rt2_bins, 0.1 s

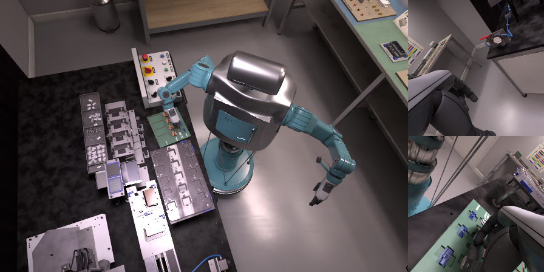R 124 -353 181, 0 1 -100, 60 80 1, 3, tips 17 33 106, 18 60 107, 7 43 74. L 265 465 424, 0 0 -100, -100 -1 0, 39, tips 15 -10 124, 15 -84 125, 6 -44 74. Base. Camera 798 84 1634, -42 -15 -89, -45 89 6

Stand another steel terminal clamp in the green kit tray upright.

0 128 128 128 128 128 128 255 128 128 128 128 128 128 128 128 128 128 128 128 128 128 128 151 128 128 128 128 128 128 128 128 128 128 128 128
